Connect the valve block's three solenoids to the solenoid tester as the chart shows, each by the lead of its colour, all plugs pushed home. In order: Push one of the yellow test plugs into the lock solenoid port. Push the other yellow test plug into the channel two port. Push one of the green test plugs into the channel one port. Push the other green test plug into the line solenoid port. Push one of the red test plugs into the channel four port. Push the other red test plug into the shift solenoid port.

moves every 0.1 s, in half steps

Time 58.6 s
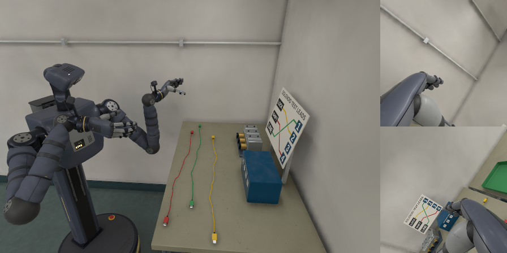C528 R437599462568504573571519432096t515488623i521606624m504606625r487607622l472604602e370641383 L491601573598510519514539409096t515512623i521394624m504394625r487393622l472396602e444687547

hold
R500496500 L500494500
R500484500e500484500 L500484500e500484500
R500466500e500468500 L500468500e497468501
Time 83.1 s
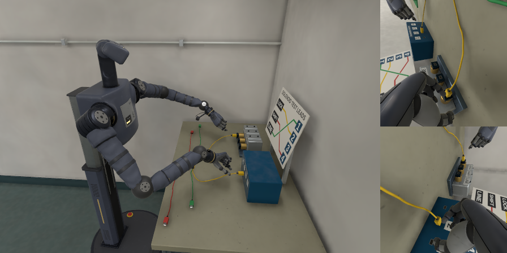C528 R552691494570565471532508594020t515522624i515571625m507544573r490540564l478539559e453666435 L563692618575563520483490598020t515478624i515428625m507457574r490459563l478461559e452634644

R452492475501534498500r500500502 L457492535499468497500r500500502
R456494477501532498500 L461494533499470497500r500500502
R464494479501526498500 L468494528498474499500
R475498483500520500500 L476496521498482499500
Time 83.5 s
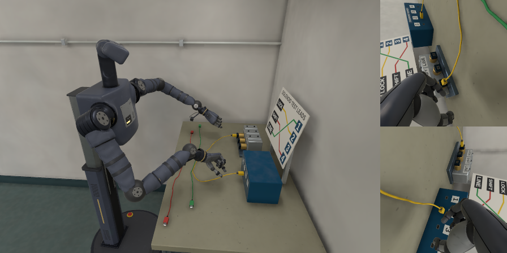C528 R543690488564564458551506586020t515522624i515571625m507544574r490540566l478539559e444673437 L555690625571562534463491593020t515478624i515428625m507457574r490459566l478461559e446621650

R482500487500516500500 L483500513498486499500
R484500491500512500500 L484502512497488501500e485498505
R482500492500512500500 L485500514498488499500e484500504
R483498490500512500500 L487496515500486500500e481500505
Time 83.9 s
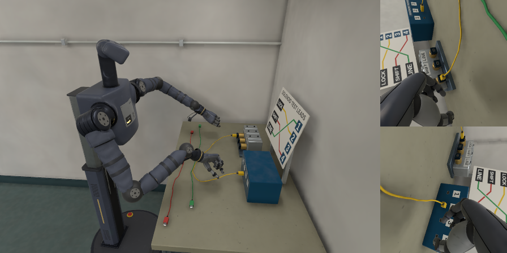C528 R540690486560565452558506581020t515522624i515571625m507544574r490540566l478539559e440675439 L552690628568562538456493590020t515478624i515428625m507457574r490459566l478461559e442620652

R479500488500514500500 L481498517500484500500
R471500481503520499500 L477498524498480499500
R465498480503524499500 L470500529498476499500e469506505
R460500477501530498500 L467500534499470497500e467502506
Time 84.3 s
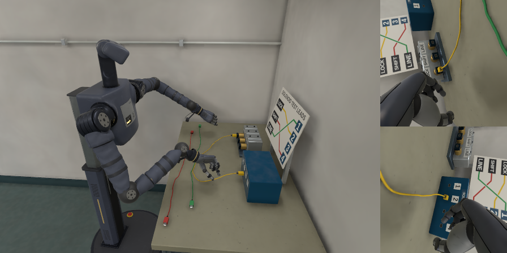C528 R533690482552565445571504571020t515522624i515571625m507544574r490540566l478539559e435678441 L545690634561562549442494581020t515478624i515428625m507457574r490459566l478461559e437621653

R456502472501534498500 L462502538499466497500e463512504
R452504468502536501500e472514512 L460504542499464497500
R452504468502536501500e482506499 L459504543499462497500
R454506467501538498500e483506502 L459506543499462497500
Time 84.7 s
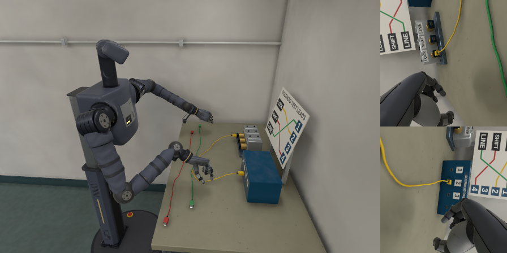C528 R522690475536566434587503550020t515522624i515571625m507544574r490540566l478539559e429681443 L536691643547562563422496563020t515478624i515428625m507457574r490459566l478461559e428625653

R456510468501538498500 L459508543499462497500
R455510470503536499500e480510511 L462510543499462497500
R457512471503536499500e488504500 L465512540498462499500
R461516471501538498500e493502500 L467516537498464499500
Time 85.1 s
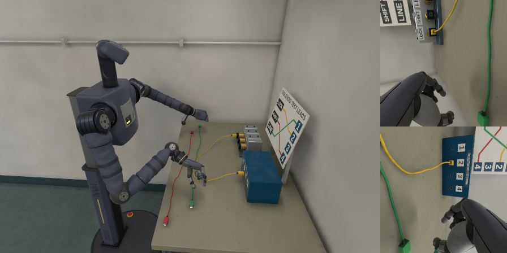C528 R512693468518567428597500525020t515522624i515571625m507544574r490540566l478539559e425683444 L527693653529562572408498539020t515478624i515428625m507457574r490459566l478461559e420633651

R464520470500538500500 L470518536499464497500
R468522475502534501500 L475522532499466497500
R474522481503530499500 L481524526498470499500
R483524486501526498500 L486524517498474499500
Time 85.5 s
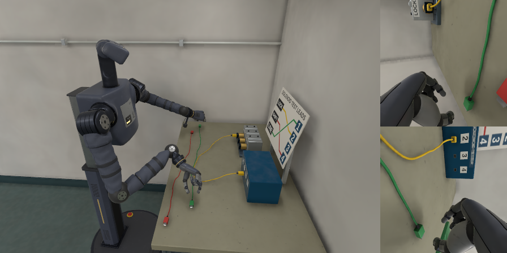C528 R506697463502568427600500503020t515522624i515571625m507544574r490540566l478539559e422684447 L522697659514563576402500519020t515478624i515428625m507457574r490459566l478461559e418642647

R491526492500520500500 L492524509498478499500
R498518496500512500500 L498518503501486498500
R499508497500506500500
hold
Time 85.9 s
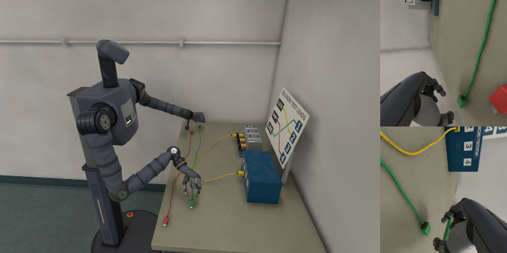C528 R504701462495568427600500492020t515522624i515571625m507544574r490540566l478539559e422685450 L521701660506563577400501508020t515478624i515428625m507457574r490459566l478461559e419648644

hold
L500500500
R500508496 L500508504
R500516488 L499518509499502502500
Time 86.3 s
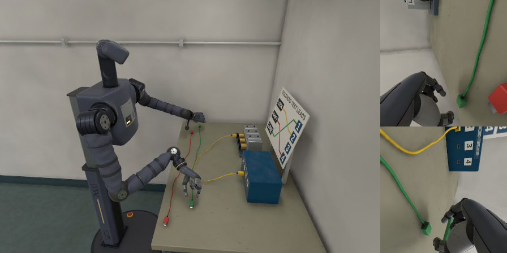C528 R504702461495568427600500492020t515522624i515571625m507544574r490540566l478539559e422685449 L521702661507563577400501508020t515478624i515428625m507457574r490459566l478461559e419648644

R499526486 L499526509
R499530490502500501500 L500528507502502501500
R499530495 L500528504
R501526498 L501526503
